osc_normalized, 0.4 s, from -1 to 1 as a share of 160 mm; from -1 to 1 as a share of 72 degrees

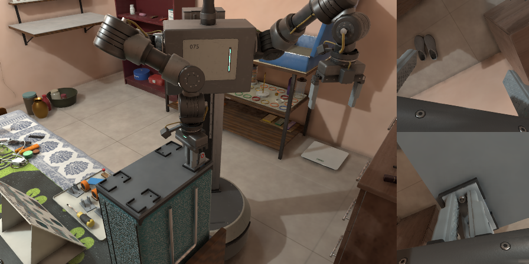R 500 -110 903, 0 -1 -100, -85 -52 0, 13. L 563 289 1129, 0 0 -100, 0 100 0, 110. Base. Camera 1321 -181 1518, -85 10 -52, 11 99 1

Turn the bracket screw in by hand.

[0.000, 0.001, 0.000, 0.001, 0.000, 0.654, 0.77, 0.000, 0.000, 0.000, 0.000, 0.000, 0.000, -1.00, 0.000, 0.000, 0.000]
